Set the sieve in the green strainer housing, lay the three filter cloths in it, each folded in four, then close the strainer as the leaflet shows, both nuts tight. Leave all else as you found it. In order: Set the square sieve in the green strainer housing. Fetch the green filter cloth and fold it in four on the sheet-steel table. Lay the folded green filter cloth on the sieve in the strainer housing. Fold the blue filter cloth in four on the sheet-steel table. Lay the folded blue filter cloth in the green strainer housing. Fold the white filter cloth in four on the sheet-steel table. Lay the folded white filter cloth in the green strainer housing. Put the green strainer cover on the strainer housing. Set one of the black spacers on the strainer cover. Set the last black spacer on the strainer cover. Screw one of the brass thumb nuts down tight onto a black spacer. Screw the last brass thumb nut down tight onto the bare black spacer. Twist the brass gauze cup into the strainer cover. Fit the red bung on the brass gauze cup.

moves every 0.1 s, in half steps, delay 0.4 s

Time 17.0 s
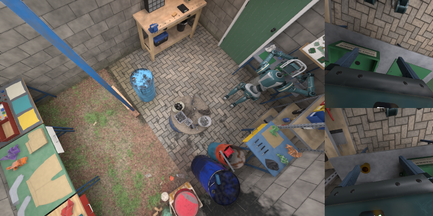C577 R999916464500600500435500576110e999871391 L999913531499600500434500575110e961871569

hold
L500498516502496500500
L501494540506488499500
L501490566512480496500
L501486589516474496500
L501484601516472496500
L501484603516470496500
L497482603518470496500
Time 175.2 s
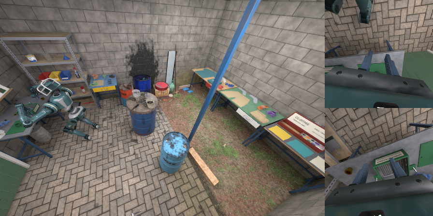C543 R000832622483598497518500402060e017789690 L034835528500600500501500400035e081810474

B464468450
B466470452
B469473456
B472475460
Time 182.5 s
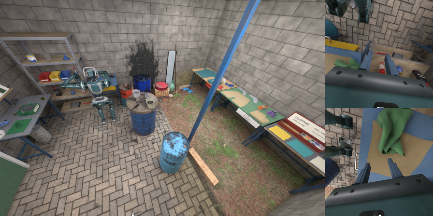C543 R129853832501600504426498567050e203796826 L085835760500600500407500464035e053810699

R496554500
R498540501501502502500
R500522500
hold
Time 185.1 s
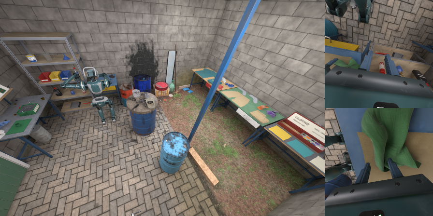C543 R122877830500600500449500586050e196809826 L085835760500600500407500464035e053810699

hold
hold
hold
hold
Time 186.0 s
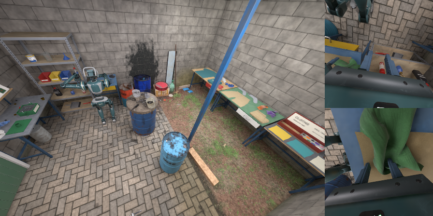C543 R122880830500600500448500586050e196811826 L085835760500600500407500464035e053810699

hold
hold
hold
hold
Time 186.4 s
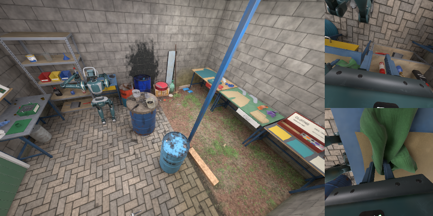C543 R122880830500600500448500586024e196811826 L085835760500600500407500464035e053810699

hold
hold
hold
R500484500
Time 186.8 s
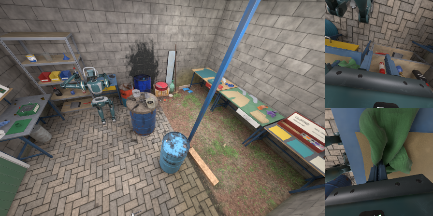C543 R122880830500600501449499586002e196811826 L085835760500600500407500464035e053810699

R500464500
R500444500
R500432500
R502428499
R504426500499498498500
R511426500499492498500
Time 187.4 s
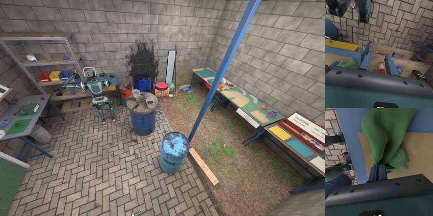C543 R122875830500600500449500586002e196809826 L085835760500600500407500464035e053810699

R517430500500488500500
R525432498500484500500
R530434499500480500500
R534436499500478500500
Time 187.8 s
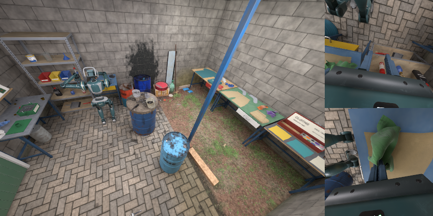C543 R123858830500600500447500585002e197801825 L085835760500600500407500464035e053810699

R536436498499478498500
R537436500499478498500e532466498
R536438503500478500500e532466498
R538440508500478500500
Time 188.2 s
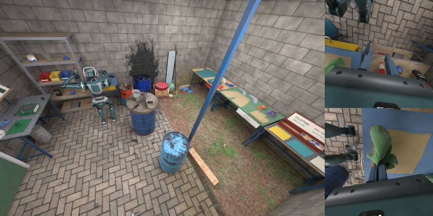C543 R129843830500600500436499577002e203793825 L085835760500600500407500464035e053810699

R542442513500478500500
R543444517500480500500
R545446521499482498500
R546448523499484498500e533478495
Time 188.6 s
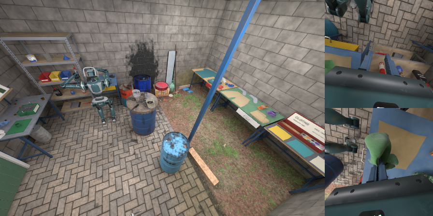C543 R137829831500600500424500565002e210786826 L085835760500600500407500464035e053810699

R546450523500484500500e537468490
R543454521500484500500e533466487
R538458519500486500500e528468484
R528468517500490500500e520474485
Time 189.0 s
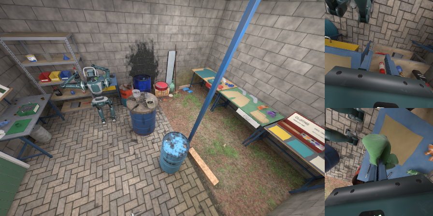C543 R147816835500600500415500553002e217782826 L085835760500600500407500464035e053810699

R520478511500492500500e513482488
R510490504e506490493
hold
R500500500
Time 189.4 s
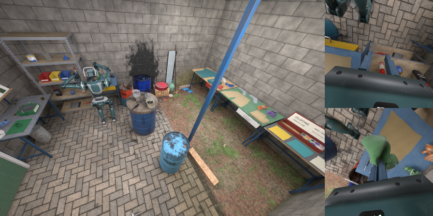C543 R156807839500600500410500543002e225775823 L085835760500600500407500464035e053810699

hold
hold
R500496500 L500496500
R500486500e498486501 L500486500e500486500
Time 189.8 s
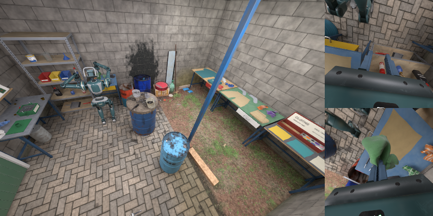C543 R158804840500600500409500541002e227772822 L085835760500600500407500464035e053810699

R500472500e501470502 L500472500e499470498
R500460500e498460501 L500460500e500460500
R500452500e497458497 L500452500e499456503
R500454500e497458497 L500454500e499458503
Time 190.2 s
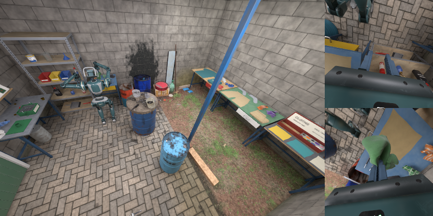C543 R158804840500600500409500541002e227772821 L085834760500600500407500464035e053810700

R500460500e498460501 L500460500e500462500
R500460500e498460501 L500460500e500462500
R500460500e498460501 L500462500e500460500
R499462498e500460500 L502462499e499460498
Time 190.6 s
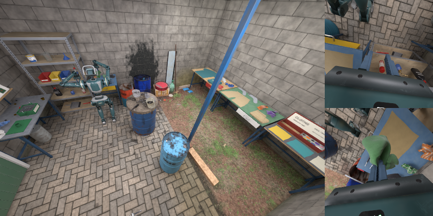C543 R158796841500600500409500541002e226764821 L085826760500600500407500464035e052802700

R500462500e500460500 L502462499e499462498
R500462500e500462500 L500464500e500462500
R500462500e500462500 L500464500e500462500
R500466500e501464502 L500466500e499464498
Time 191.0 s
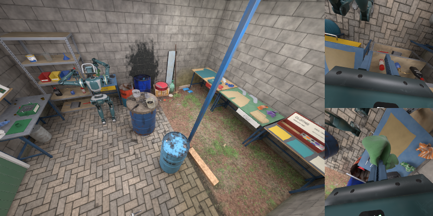C543 R158785840500600500409500541002e226755821 L085815760500600500407500464035e052793700

R500476500e504466505 L500474500e500466496
R500490500
hold
hold
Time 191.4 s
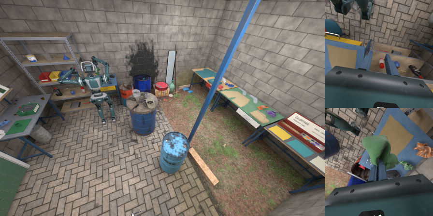C543 R158777840500600500409500541002e226746821 L085807760500600500407500464035e052784700

hold
hold
R500498500
hold
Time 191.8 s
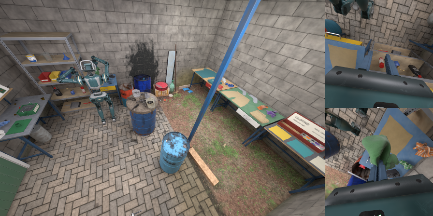C543 R158775840500600500409500541002e227742822 L085805760500600500407500464035e053780699

hold
hold
hold
hold
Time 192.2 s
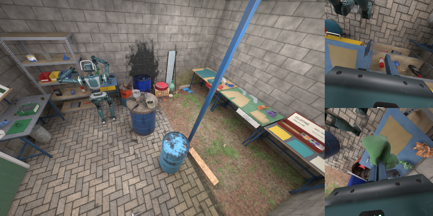C543 R158775840500600500409500541002e227742822 L085805760500600500407500464035e053780699

hold
hold
hold
B500502502
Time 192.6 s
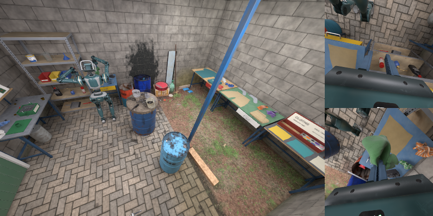C543 R158774840500600500409500541002e227742822 L085805760500600500407500464035e053780699

B499505507
L497500499 B498509514
B497513520
B496518526
B495521531
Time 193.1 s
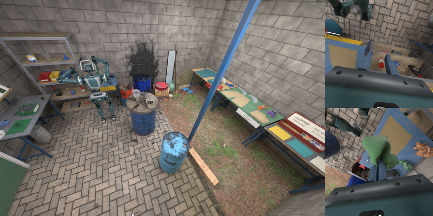C543 R157775840500600500409500541002e226742822 L085805760500600500407500464035e052780699

B494524536
B493527540
B493530544
B492532548
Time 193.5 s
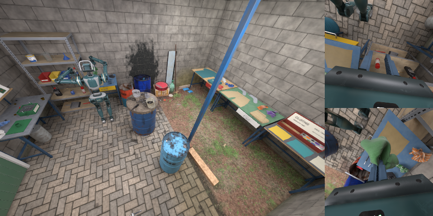C543 R146775835500600500406500535002e216742821 L078805751500600500409500459035e049780688

B491534550
B491535552
B491536554
B491536555
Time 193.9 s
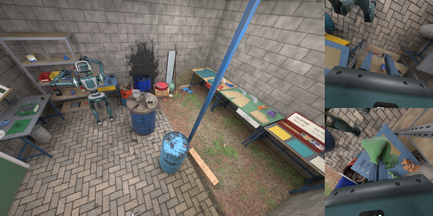C543 R123775822500600500403500524002e194742816 L066805730500600500415500448035e045780664

B490536554
B490536554
B491535553
B492534551
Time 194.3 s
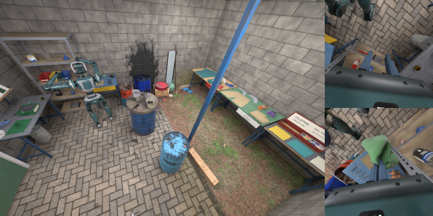C543 R095775801500600500400500508002e167742807 L054805701500600500424500435035e044780632

B492532548
B492530544
B493527541
B494524536
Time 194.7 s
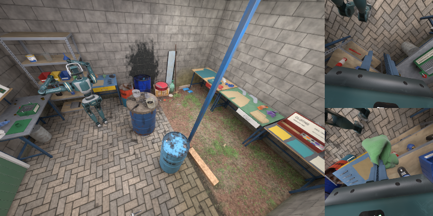C543 R071774775500600500400500491002e140742792 L047805669500600500436500423035e049780600

B495521531
B496518526
B497514521
B498510515
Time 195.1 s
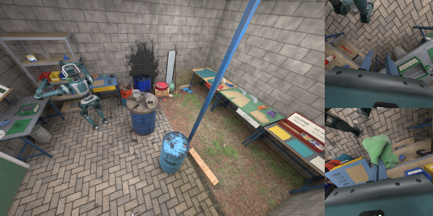C543 R054774750500600500403500477002e120742777 L045805641500600500448500415035e057780574

B499505508
B501502504
B506502506
B515504513
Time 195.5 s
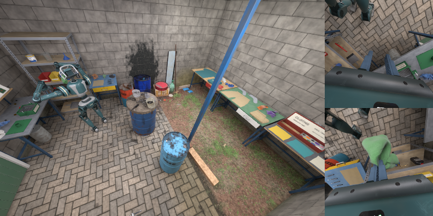C543 R046774734500600500405500469002e110742766 L046805625500600500455500411035e064780559

B525507523
B533509531
B541512538
B547514545
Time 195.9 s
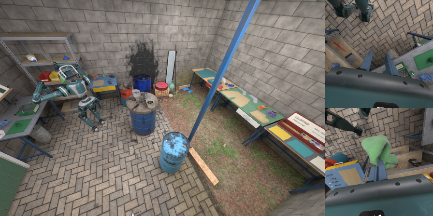C543 R044774731500600500406500467002e106742764 L046804622500600500457500410035e065780556

B553516551
B558518555
B561519558
B563520560
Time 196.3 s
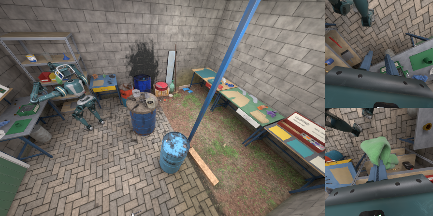C543 R027774725500600500408500460002e083742763 L038805617500600500464500407035e061780551

B563520560
B563520560
B561519558
B558518555
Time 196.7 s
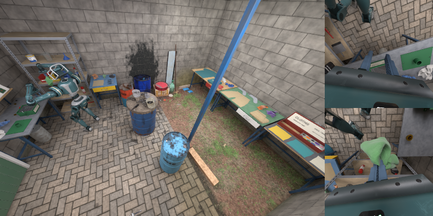C543 R000774709500600500416500446002e041742755 L022805604500600500479500402035e055780542

B553517551
B547515545
B541512539
B533509532
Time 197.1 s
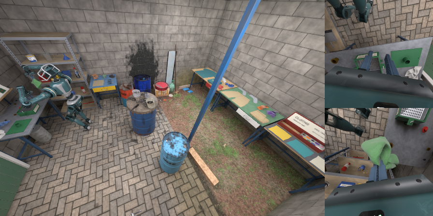C543 R000775680500600500429500429002e000742737 L005805583500600500500500400035e050780531

B525507524
B516504515
B507502507
hold
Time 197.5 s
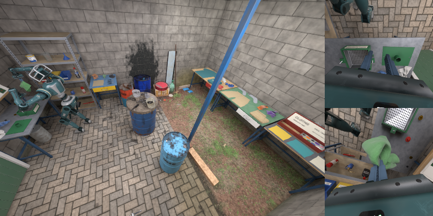C543 R000775655500600500440500420002e000742718 L000805566500600500514500401035e048780522

hold
hold
hold
hold
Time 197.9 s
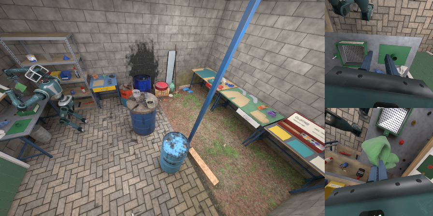C543 R000775645500600500444500417002e000742710 L000805560500600500520500402035e048780519

hold
hold
hold
hold
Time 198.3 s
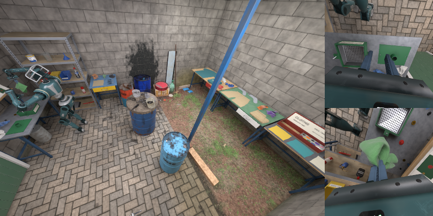C543 R000774646500600500444500417002e000742711 L000805560500600500520500402035e048780519

hold
hold
hold
hold
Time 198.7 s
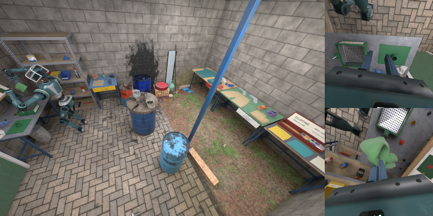C543 R000774646500600500444500417002e000742711 L000805560500600500520500402035e048780519

hold
hold
hold
hold
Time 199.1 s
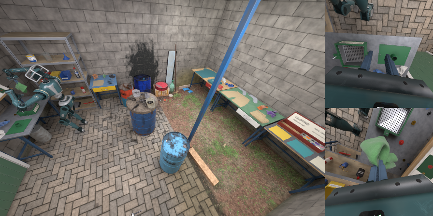C543 R000774646500600500444500417002e000742711 L000805560500600500520500402035e048780519

hold
hold
hold
hold
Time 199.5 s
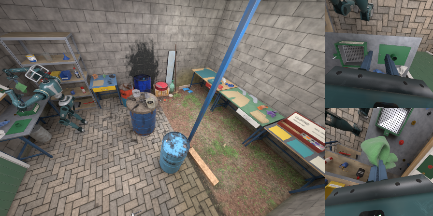C543 R000774646500600500444500417002e000742711 L000805560500600500520500402035e048780519

hold
R500500500500494500500 L491500506502506506525
R500498500500490500500 L484498513503512512500
R498498501500486500500 L478498520505516517500
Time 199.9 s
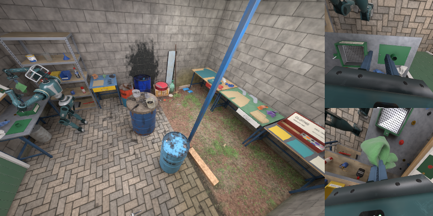C543 R000774646500600500444500417002e000742711 L000805560500600500520500402035e048780519

R498498501500482500500 L471496525507522523500
R499498498500480500500 L469496525506524526500
R499498498500478500500e506494498 L470496527505522524500
R499498498500478500500e510486498 L470496527507522523500
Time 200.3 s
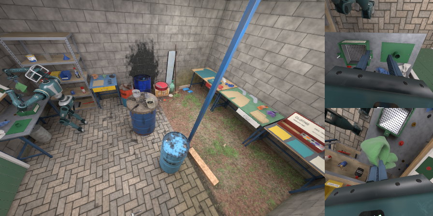C543 R000774646500600500448500415002e000742711 L000805562496600501515502401048e048780519

R498496501500480500500 L468496528508524525500
R498496501500480500500 L470496527506524526500
R497498499500480500500 L470494527506524526500
R499498498500480500500 L470494527508522525500
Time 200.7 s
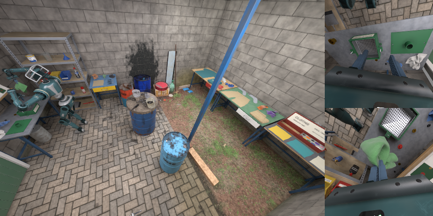C543 R000774646500600500463500407002e000742710 L000804568477597509495508400060e049781519

R500498500500480500500 L470494527507522523500
R498498501500480500500 L473494528505524524500
R498498501500480500500 L471494529506524526500
R499498498500480500500 L473494528508522525500
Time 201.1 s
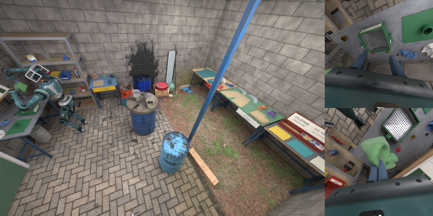C543 R000773646500600500476500403002e000742710 L000803573462591517478509403060e051782519

R499496498500480500500e507490497 L473494528507522523500
R498496501500480500500e512484497 L473492528507524523500
R498496501501480502500 L473492528508524525500
R497498499500480500500 L474494532512522523500
